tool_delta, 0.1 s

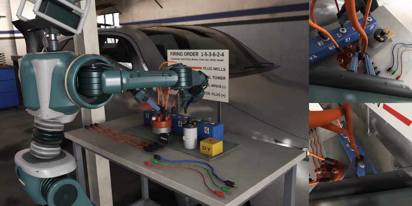R 143 347 1494, -26 71 65, 93 0 37, 19. L -3 335 1409, 69 73 -3, -6 1 -100, 16. Base. Camera 1330, -1 22 98, 100 5 0

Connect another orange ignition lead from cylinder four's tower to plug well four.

R500500499500500500481 L500501500500500500484 B500500500
